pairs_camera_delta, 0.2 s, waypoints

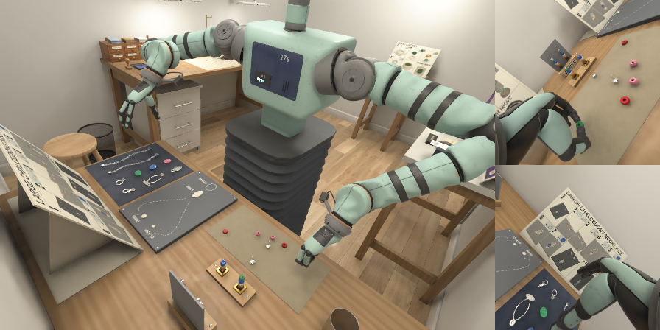R -318 -134 764, -10 81 57, -69 36 -63, 81, tips 13 -10 103, 18 89 104, 3 90 105. L 150 244 641, -10 81 57, 78 -29 55, 2, tips 15 -27 90, 16 -48 91, 6 -37 58. Base. Camera 582, 10 -81 -57

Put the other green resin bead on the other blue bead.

R: position x=-1 y=+0 z=+0 rotation rx=+0.0 ry=+0.1 rz=-0.1 thumb thumb_x=+0 thumb_y=+0 thumb_z=+0 | L: position x=-43 y=-15 z=-19 rotation rx=+0.3 ry=-1.6 rz=-1.2 grip=-2 thumb thumb_x=+0 thumb_y=-3 thumb_z=-1 index index_x=+0 index_y=+3 index_z=-1 middle middle_x=+0 middle_y=+0 middle_z=-3 | base forward=+0 left=+0 turn_left=+0.0
